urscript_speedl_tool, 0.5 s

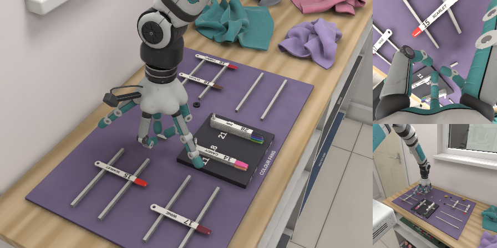R -54 639 668, -6 99 -9, 47 11 87, 23, tips 0 -19 133, 113 -37 129, 11 16 133, -12 16 133, -110 -35 132. Base. Camera 713, 0 67 74, 100 -1 0

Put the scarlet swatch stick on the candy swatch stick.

speedl(in_tool([0.162, -0.128, 0.045, -0.16, -0.03, 0.00]), a=5)
rq_move(218)
set_thumb([0.000, 0.000, 0.000])
set_index([0.000, 0.000, 0.000])
set_middle([0.000, 0.000, 0.000])
set_ring([0.000, 0.000, 0.000])
set_little([0.000, 0.000, 0.000])
set_base([0.000, 0.000, 0.000])
